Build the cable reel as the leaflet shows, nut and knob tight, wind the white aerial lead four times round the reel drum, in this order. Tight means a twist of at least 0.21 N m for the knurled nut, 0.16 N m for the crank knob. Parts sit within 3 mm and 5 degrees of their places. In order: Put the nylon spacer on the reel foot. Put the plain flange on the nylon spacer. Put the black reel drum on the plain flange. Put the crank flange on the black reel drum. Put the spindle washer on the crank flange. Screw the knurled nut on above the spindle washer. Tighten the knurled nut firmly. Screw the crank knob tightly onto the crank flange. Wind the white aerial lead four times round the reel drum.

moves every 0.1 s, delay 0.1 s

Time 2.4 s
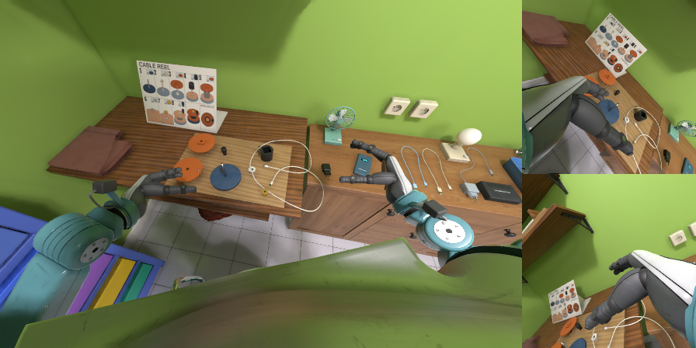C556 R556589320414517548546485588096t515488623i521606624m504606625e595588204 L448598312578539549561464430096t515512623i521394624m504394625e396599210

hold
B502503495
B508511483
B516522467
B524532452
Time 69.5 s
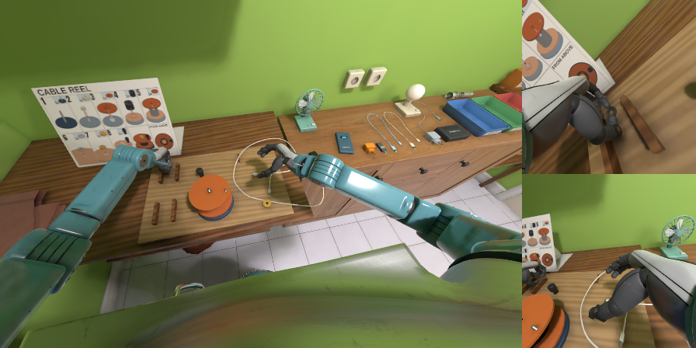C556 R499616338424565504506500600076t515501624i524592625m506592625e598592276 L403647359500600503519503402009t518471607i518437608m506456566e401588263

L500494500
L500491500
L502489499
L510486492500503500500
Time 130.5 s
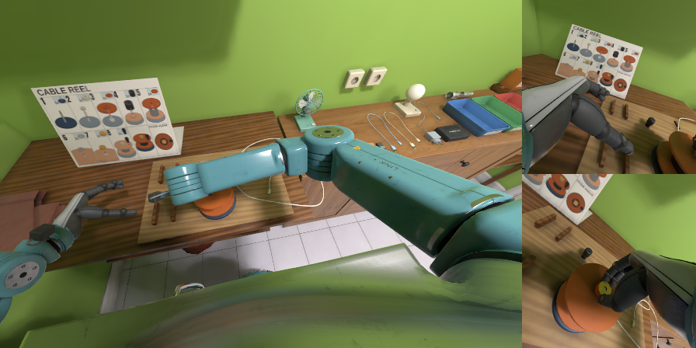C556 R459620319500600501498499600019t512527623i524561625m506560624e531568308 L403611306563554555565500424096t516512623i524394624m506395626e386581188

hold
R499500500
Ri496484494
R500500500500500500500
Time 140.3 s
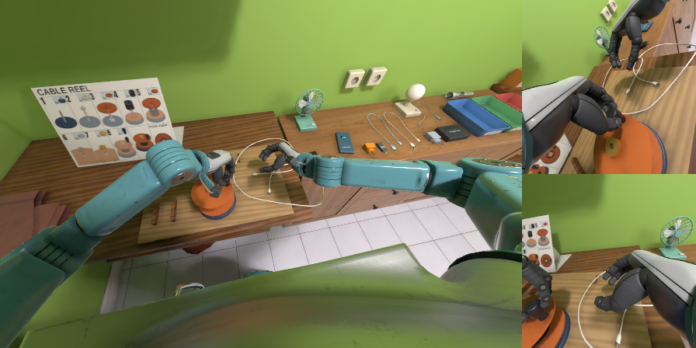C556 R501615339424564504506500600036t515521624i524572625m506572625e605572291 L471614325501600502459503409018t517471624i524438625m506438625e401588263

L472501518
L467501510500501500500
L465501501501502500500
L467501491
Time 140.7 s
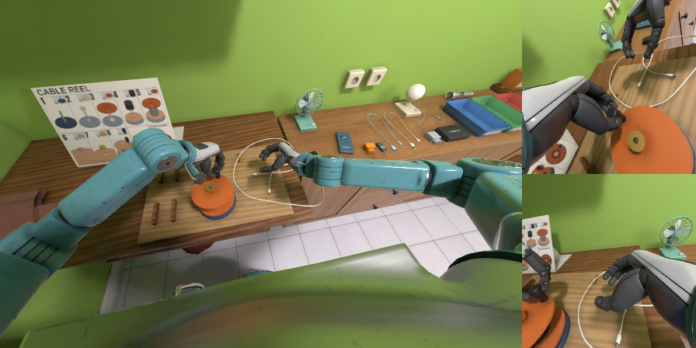C556 R501615339424564504506500600036t515521624i524572625m506572625e604572291 L460614332501600502458502409018t517470624i524438625m506438625e396583262

L470501482500501500500t499485496
L477501474
L484501469499501500500
L494501466499502500500
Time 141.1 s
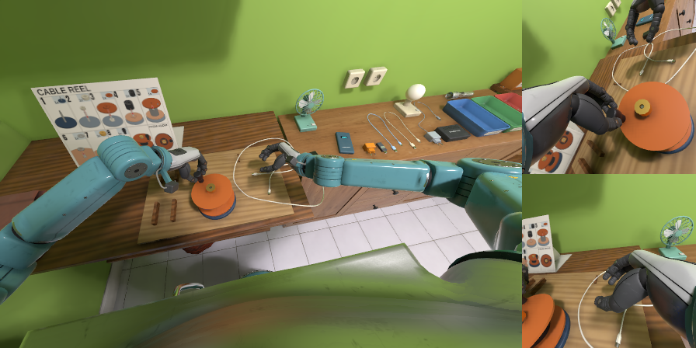C556 R501615339424564504506500600036t515521624i524572625m506572625e605572291 L448614326502600503457503410018t517470624i524438625m506438625e385581252

L503501465
L513501467500501500500
L521501471500501500500
L528501479
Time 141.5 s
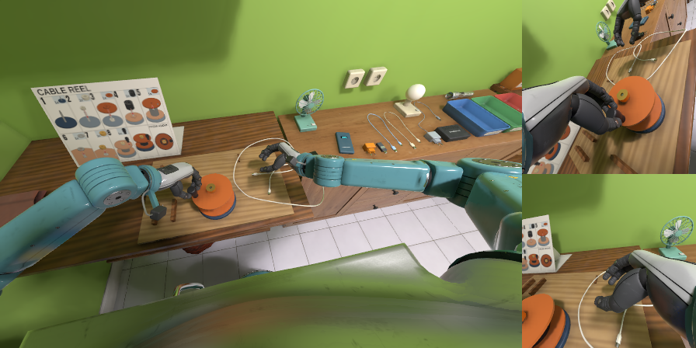C556 R501615339424564504506500600036t515521624i524572625m506572625e605572291 L448614312502600503455503411018t516470625i524438625m506438625e380580243

L533501487499502500500
L536501496
L535501506
L531501516500501500500
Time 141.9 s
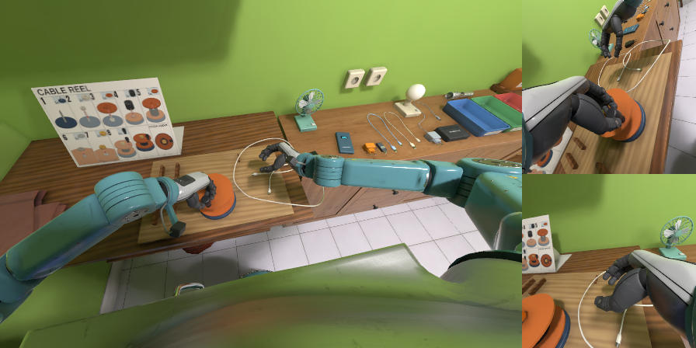C556 R501615339424564504506500600036t515521624i524572625m506572625e605572291 L461614306502600502454503412018t516471625i524438625m506438625e387586248

L526501523
L518501529500502500500
L510501533
L500501534e506491517
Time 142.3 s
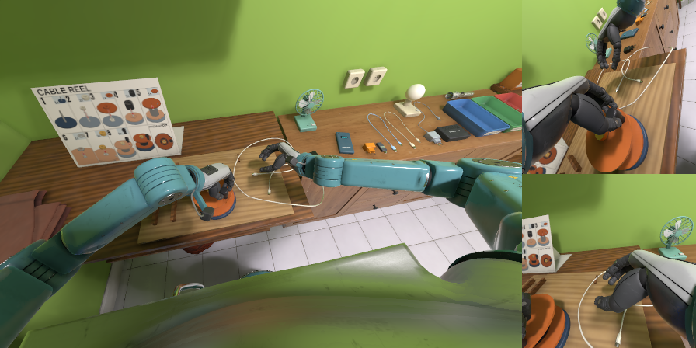C556 R501615339424564505506500600036t515521624i524572625m506572625e605572291 L472614314501600502452502412018t516471625i524438625m506438625e398589258

L491500533501501499500
L482500529
L474501524500501500500
L469501516500501500500
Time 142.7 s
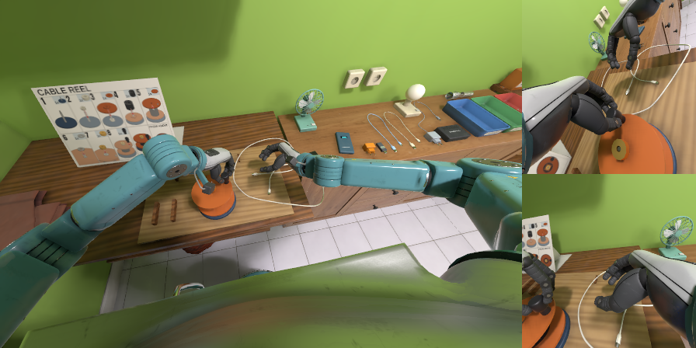C556 R501615339424564505506500600036t515521624i524572625m506572625e605572291 L469614328502600502451503413018t516471625i524438625m506438625e399586264

L466501507
L465501497501501500500
L467501488
L472501479500502500500
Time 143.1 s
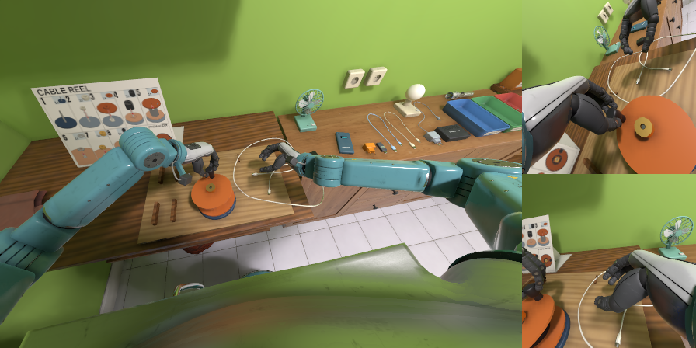C556 R501615339424564504506500600036t515521624i524572625m506572625e605572291 L455614331502600502450503414018t516470625i524438625m507438625e392582260

L479501472
L488501467
L497501465500501500500
L507501466
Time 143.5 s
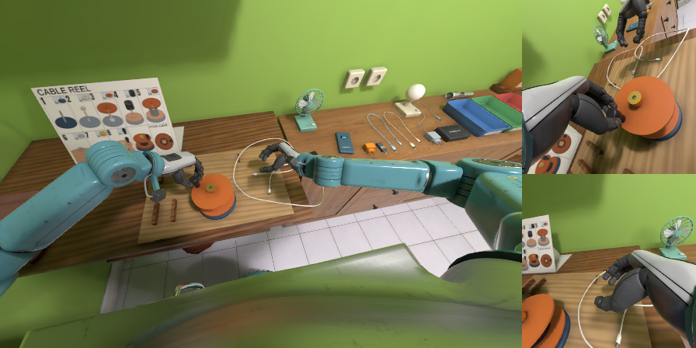C556 R501615339424564504506500600036t515521624i524572625m506572625e605572291 L446615321502600503448503414018t516470625i524438625m506438625e382579248

L516501468499502500500
L524501474
L530501481
L534501491499501500500
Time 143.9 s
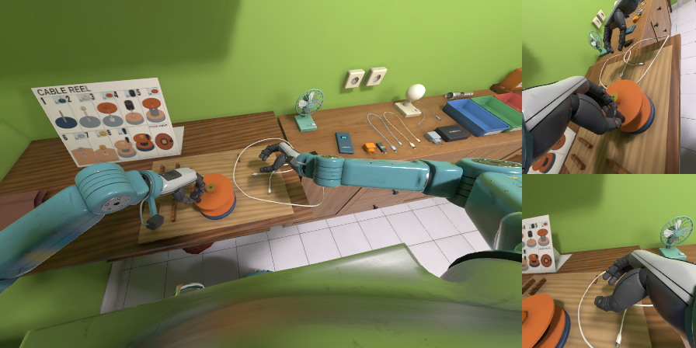C556 R501615339424564504506500600036t515521624i524572625m506572625e605572291 L451615308502600503447503415018t516471625i524438625m506438625e381581243

L535501500
L533501510500502500500
L530501518
L523501525500501500500
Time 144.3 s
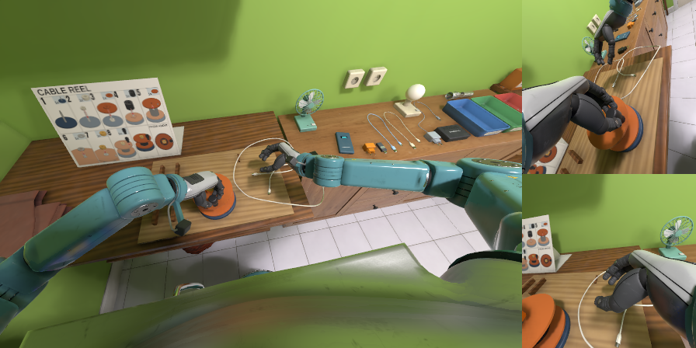C556 R501615339424564504506500600036t515521624i524572625m506572625e605572291 L465615307502600502445503416018t516471625i524438625m506438625e390587251

L516501531500501500500
L506501534
L497501534500501499500
L487501531501502499500
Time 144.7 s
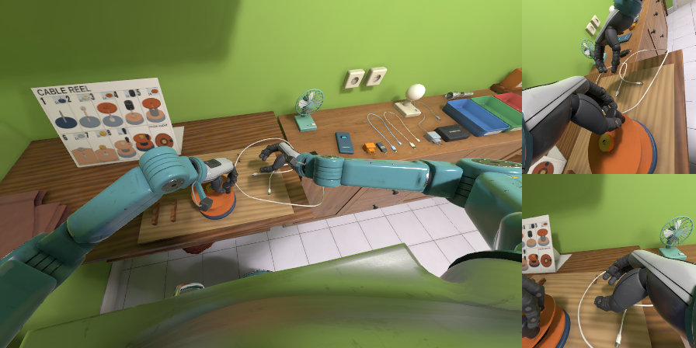C556 R501615339424564505506500600036t515521624i524572625m506572625e604572291 L472615319502600502444502417018t516471625i524438625m506438625e399588261

L480500528
L475501520501501500500
L475501512
L479501506500501500500
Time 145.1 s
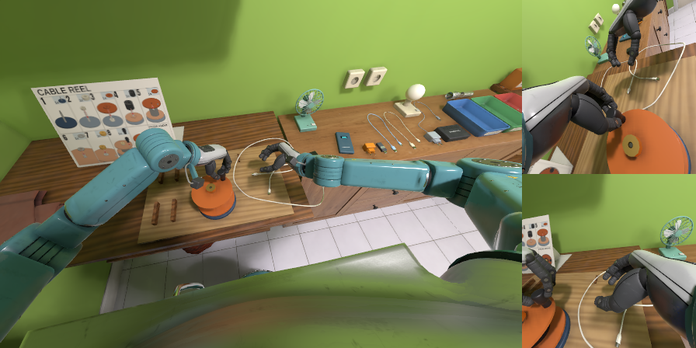C556 R501615339424564504506500600036t515521624i524572625m506572625e605572291 L465615330502600502442503418018t516471625i524438625m506438625e398585263

L484501501
hold
L497501499
hold
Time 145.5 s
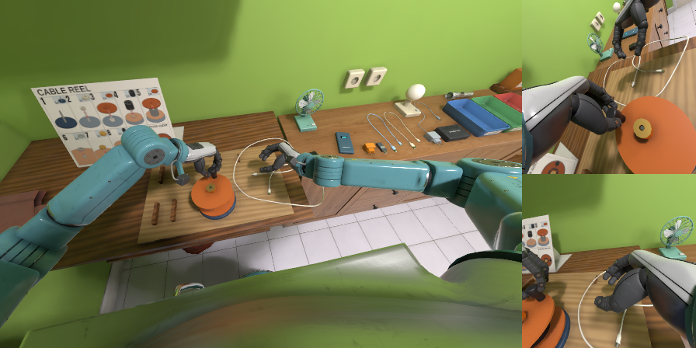C556 R501615339424564504506500600036t515521624i524572625m506572625e605572291 L459615332502600502442503419018t516470625i524438625m507438625e394583261

hold
L494501499500501500500t500478492i498511496m499510496
L488501498t501472489i497514495m499513494
L482501494500501500500
L479501490500501500500t501472489i497515495m500514494
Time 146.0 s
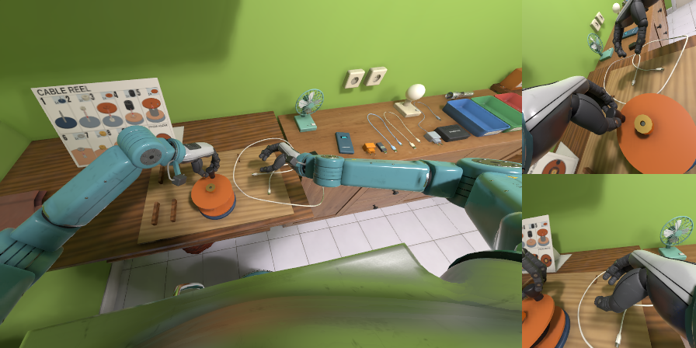C556 R501615339424564504506500600036t515521624i524572625m506572625e604572291 L456615332502600502441503419017t516470624i524439625m506438625e392582260

L477501482
L479501475500501500500e477491475
L486501469500502500500
L494501466
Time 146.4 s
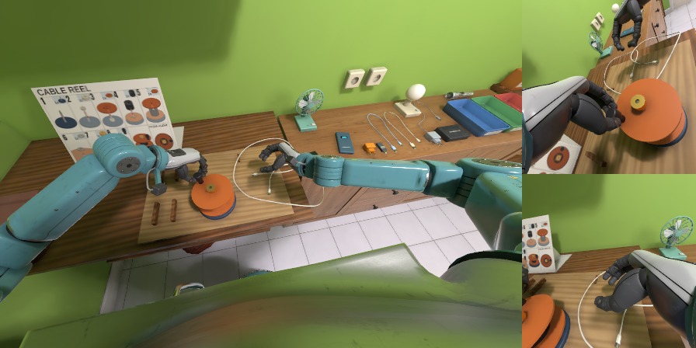C556 R501615339424564504506500600036t515521624i524572625m506572625e605572291 L448615325502600502440503420017t515470624i524439625m507438625e384580252

L505501465499501500500
L514501468499501500500
L523501473499502500500
L529501480
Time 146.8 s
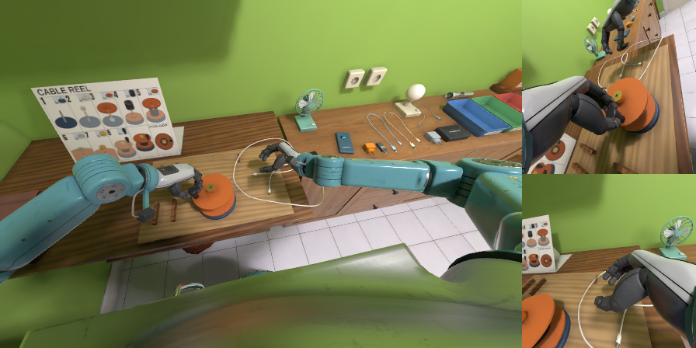C556 R501615339424564504506500600036t515521624i524572625m506572625e605572291 L448615311503600503439504421017t515470624i524439625m507438625e379579243

L533502489
L535501498499501500500
L535501508t503471489
L532501517500502500500
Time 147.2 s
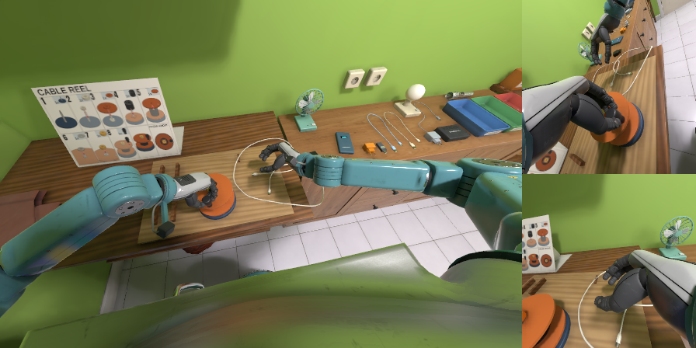C556 R501615339424564504506500600036t515521624i524572625m506572625e605572291 L461615306502600502438503422017t514470624i524439625m507438625e386584247

L524501525
L517501530500501500500
L508501534500501500500
L499501535
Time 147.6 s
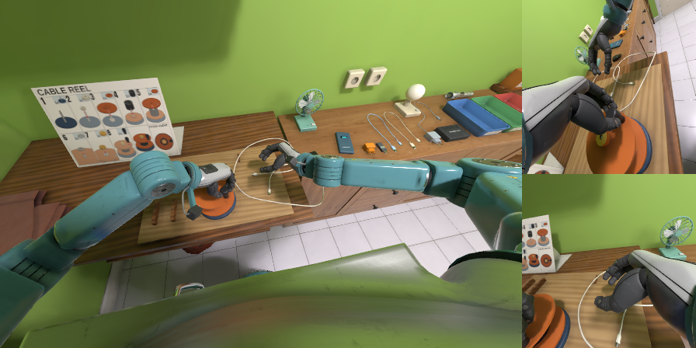C556 R501615339424564505506500600036t515521624i524572625m506572625e605572291 L472615315502600501436502423017t515470624i524439625m507438625e396588258

L489501533501501500500
L481501529501502500500
L473501522
L468501515t504471489
